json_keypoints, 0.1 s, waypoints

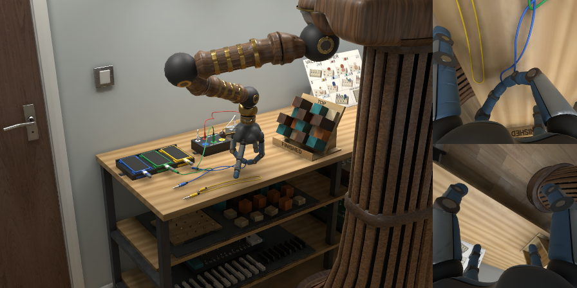R 411 -496 283, 0 0 -100, 0 100 0, 195, tips 0 -110 179, 109 0 179, 0 109 179, -109 0 179. L 390 341 38, 1 0 -100, 68 73 1, 0, tips 0 9 165, 135 0 167, 0 -9 165, -127 0 171. Base. Camera -1331 1165 938, 85 -34 -39, -38 -93 -1
{"right": {"points": [411.5, -496.2, 403.1, 411.2, -603.9, 283.2, 411.3, -388.5, 283.1], "thumb": [0.0, -109.6, 178.9], "index": [109.5, 0.0, 179.0], "middle": [0.0, 109.4, 179.0], "ring": [-109.4, 0.0, 179.0]}, "left": {"points": [388.5, 341.4, 157.8, 396.3, 348.7, 37.8, 382.7, 334.1, 37.7], "thumb": [0.0, 8.5, 164.7], "index": [135.4, 0.2, 166.6], "middle": [-0.1, -8.7, 165.3], "ring": [-126.9, 0.2, 171.2]}, "base": [0.0, 0.0, 0.000]}

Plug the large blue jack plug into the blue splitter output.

{"right": {"points": [412.1, -495.6, 403.1, 411.9, -603.3, 283.2, 412.0, -387.9, 283.1], "index": [109.4, 0.0, 179.0]}, "left": {"points": [393.6, 325.7, 162.8, 401.5, 332.9, 42.8, 387.7, 318.4, 42.7], "thumb": [0.0, 3.2, 160.6], "index": [136.2, 0.2, 166.1], "middle": [0.1, -1.3, 160.1], "ring": [-127.1, 0.2, 171.4]}, "base": [0.0, 0.0, -0.001]}
